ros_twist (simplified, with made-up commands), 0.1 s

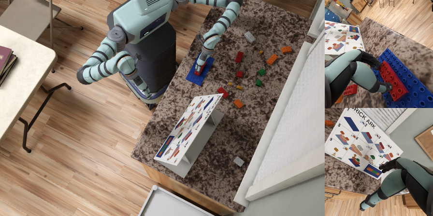R 476 -315 292, 0 0 -100, 100 0 0, 81, tips 13 -10 103, 18 89 104, 3 90 105. L 474 66 51, -1 4 -100, -40 92 4, 47, tips 13 -10 104, 17 -69 105, 3 -69 105. Base. Camera 1076 -580 1870, -28 17 -95, 62 78 -5

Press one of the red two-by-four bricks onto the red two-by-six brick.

right_twist: {linear: {x: 0.000, y: 0.000, z: 0.000}, angular: {x: 0.00, y: 0.00, z: 0.00}}
right_gripper: {position: 0.081}
right_thumb: {thumb_x: 0.000, thumb_y: 0.000, thumb_z: 0.000}
right_index: {index_x: 0.000, index_y: 0.000, index_z: 0.000}
right_middle: {middle_x: 0.000, middle_y: 0.000, middle_z: 0.000}
left_twist: {linear: {x: 0.000, y: 0.000, z: 0.000}, angular: {x: 0.00, y: 0.00, z: 0.00}}
left_gripper: {position: 0.047}
left_thumb: {thumb_x: 0.000, thumb_y: 0.000, thumb_z: 0.000}
left_index: {index_x: 0.000, index_y: 0.000, index_z: 0.000}
left_middle: {middle_x: 0.000, middle_y: 0.000, middle_z: 0.000}
cmd_vel: {linear: {x: 0.000, y: 0.000}, angular: {z: 0.00}}
